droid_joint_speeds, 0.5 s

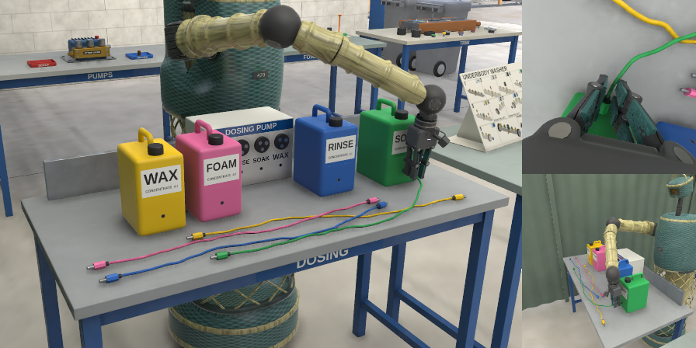R joints 104 -2 57 73 122 67 64, 760 211 64, -13 -1 -99, -3 -100 2, 16. Torso joints 695. Base. Camera 2029 -1114 719, -80 49 -35, 52 85 1

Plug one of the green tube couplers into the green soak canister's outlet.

[0.01, -0.07, -0.04, -0.06, 0.00, 0.12, 0.03, 1.00, 0.000, 0.000, 0.000, -0.002]
